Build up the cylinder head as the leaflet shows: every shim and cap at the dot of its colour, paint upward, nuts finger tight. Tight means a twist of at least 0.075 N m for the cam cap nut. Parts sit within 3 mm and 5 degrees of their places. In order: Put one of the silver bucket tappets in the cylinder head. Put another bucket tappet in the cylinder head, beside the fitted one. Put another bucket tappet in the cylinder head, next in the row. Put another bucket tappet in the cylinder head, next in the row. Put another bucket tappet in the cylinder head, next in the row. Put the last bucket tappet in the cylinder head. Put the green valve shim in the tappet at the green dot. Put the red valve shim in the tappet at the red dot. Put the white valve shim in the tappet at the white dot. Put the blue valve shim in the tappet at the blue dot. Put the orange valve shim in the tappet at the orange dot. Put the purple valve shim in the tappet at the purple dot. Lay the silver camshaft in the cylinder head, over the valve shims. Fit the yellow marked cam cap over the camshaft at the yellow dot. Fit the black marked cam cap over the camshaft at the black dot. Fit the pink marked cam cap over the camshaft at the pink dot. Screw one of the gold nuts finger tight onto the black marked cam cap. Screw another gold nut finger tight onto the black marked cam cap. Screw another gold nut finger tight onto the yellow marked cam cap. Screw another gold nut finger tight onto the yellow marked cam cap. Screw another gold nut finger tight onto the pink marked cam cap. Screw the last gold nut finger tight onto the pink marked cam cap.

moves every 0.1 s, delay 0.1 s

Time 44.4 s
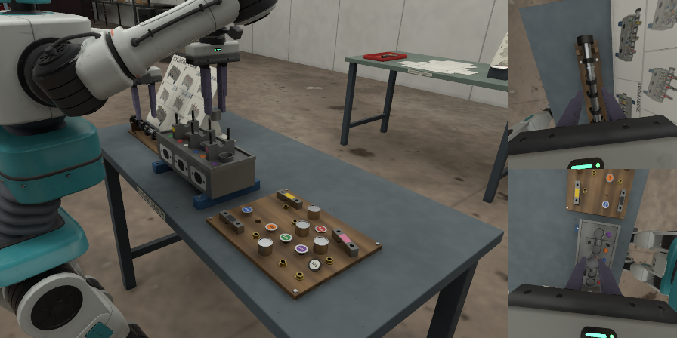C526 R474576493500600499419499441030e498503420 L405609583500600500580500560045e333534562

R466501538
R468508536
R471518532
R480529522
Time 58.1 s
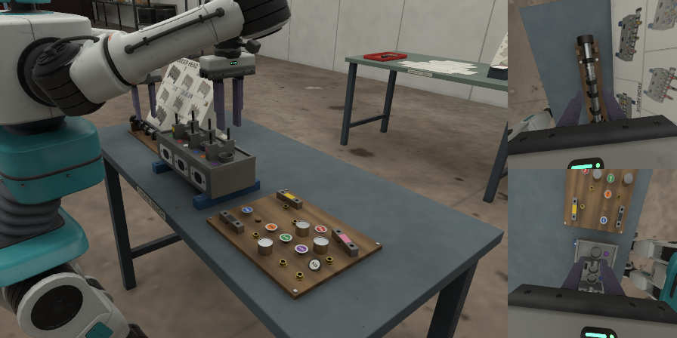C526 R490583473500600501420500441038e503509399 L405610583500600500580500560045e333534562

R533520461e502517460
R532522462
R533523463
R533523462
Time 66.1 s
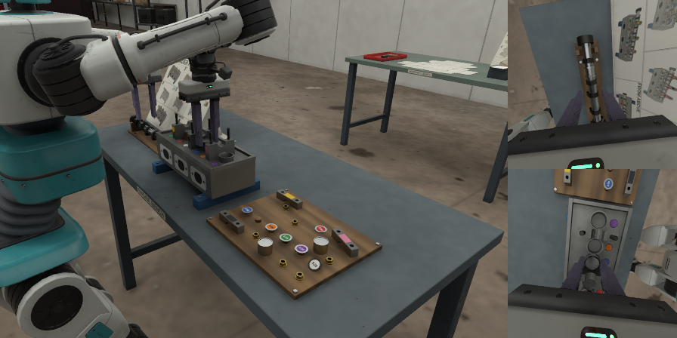C526 R470599495500600500419500441038e498513428 L405609583500600500580500560045e333534562

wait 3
R500491500
R500481500
R501469497
R504462492
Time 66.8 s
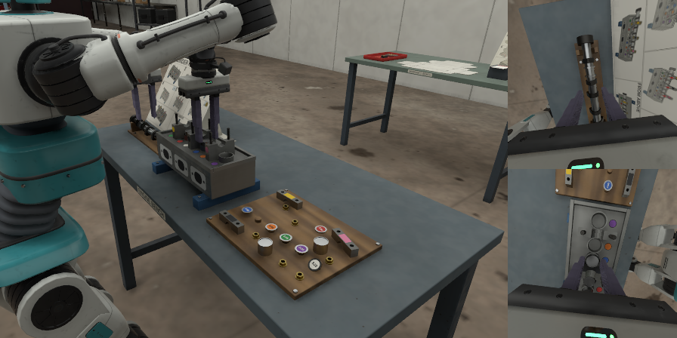C526 R470593494500600500419500441038e498509426 L405609583500600500580500560045e333534562

R509467479
R515478466
R519491458e508497455
R521502455
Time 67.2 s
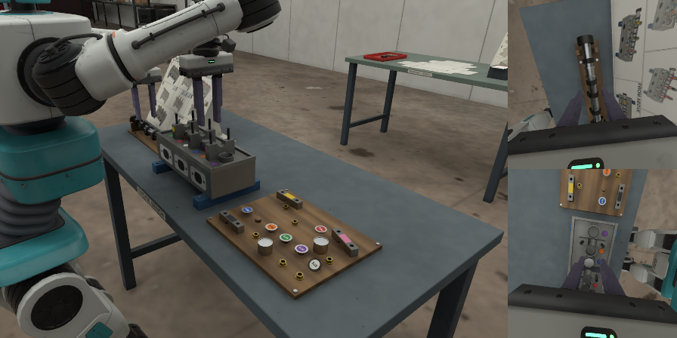C526 R475581484500600501419500441038e501506410 L405609583500600500580500560045e333534562

R521509455
R520513455
R519516456
R519519456
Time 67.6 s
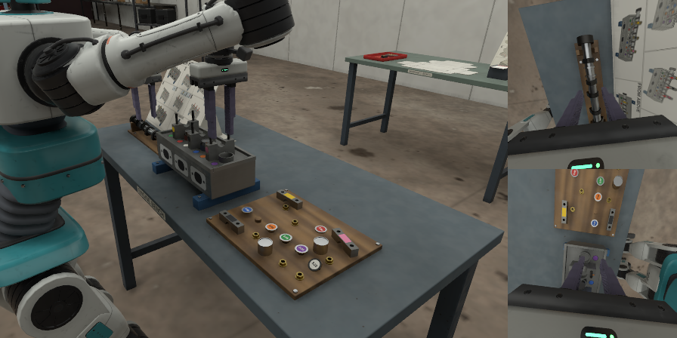C526 R483584466500600501420500441038e503510394 L405609583500600500580500560045e333534562

R520520457
R519520457e490521454
R519520457e486521455
R519519458
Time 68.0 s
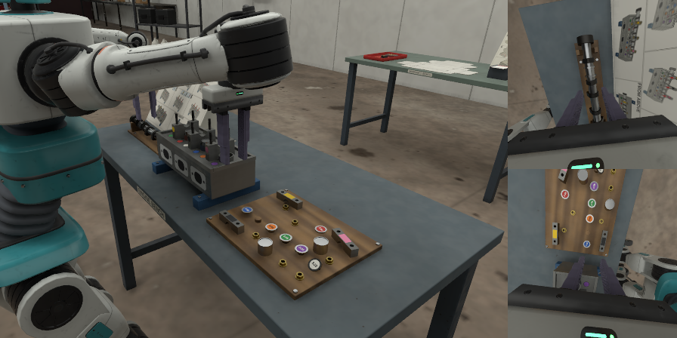C526 R491593447500600500419500441038e500520372 L405609583500600500580500560045e333534562

R519520458
R519520457
R520520457
R519521459
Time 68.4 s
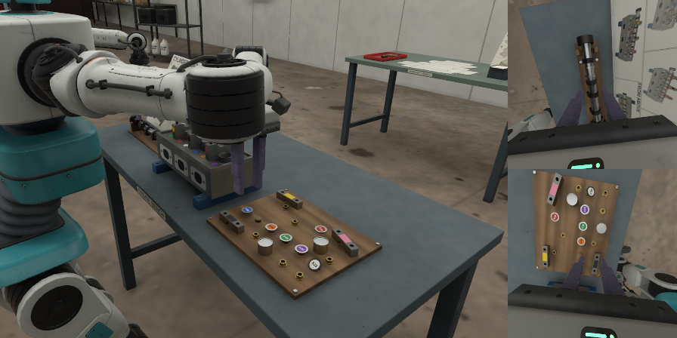C526 R501603426500600500420500441038e488535349 L405609583500600500580500560045e333534562

R515526466
R511530474
R507526486
R503518495
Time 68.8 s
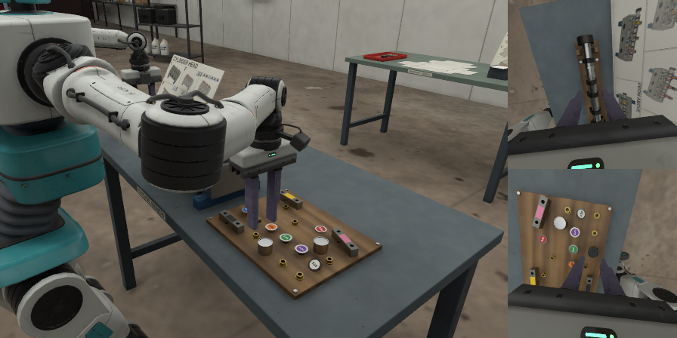C526 R507614412500600500419500441038e481540342 L405609582500600500580500560045e333534562

R501510499
R500503500
hold
hold
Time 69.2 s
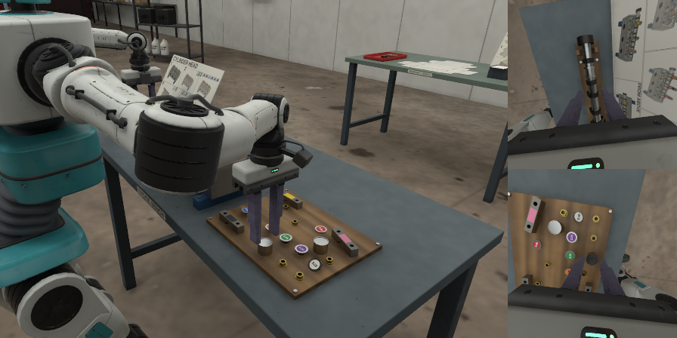C526 R507618411500600500419500441038e481540342 L405609583500600500580500560045e333534562

hold
R501505500
R501511499
R501512499
R501510500
